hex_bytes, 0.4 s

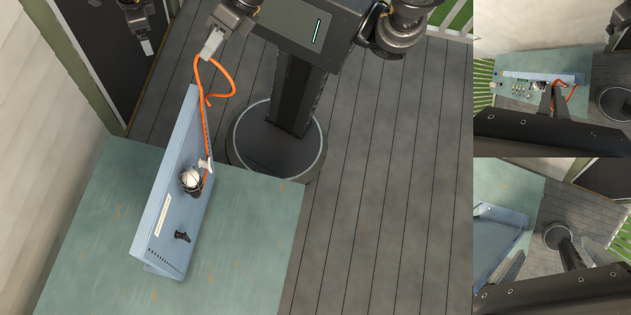R -240 878 691, 1 100 5, -27 -5 96, 110. L -53 656 471, -51 81 -30, 31 50 81, 6. Camera 2233, 0 93 36, 100 0 0

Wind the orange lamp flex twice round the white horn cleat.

8007FF8008008008000006DD40799894D7568B9FFF
